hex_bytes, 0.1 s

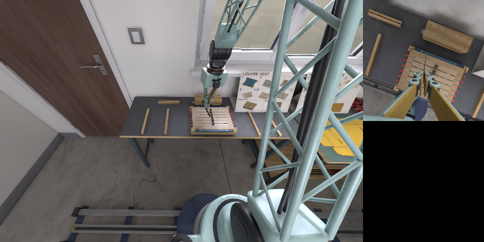R 172 557 613, -2 100 1, 98 1 21, 2. Base. Head 0 50. Camera 707, 0 77 64, 100 0 0

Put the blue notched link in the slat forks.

79688480C7F87F78A9FFF800800800800800
